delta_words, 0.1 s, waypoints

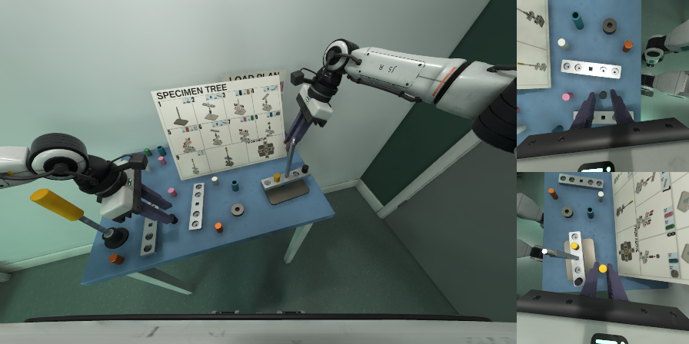R 103 374 438, -32 95 -3, -11 0 99, 19. L -260 448 227, 24 97 10, 40 0 -92, 36. Base. Head 0 50. Camera 1308, 0 76 64, 100 0 0

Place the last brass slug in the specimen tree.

R right 22 down 19 near 55 ccw 5 tipright 1 close 6 L right 1 up 1 tipaway 0 E499499
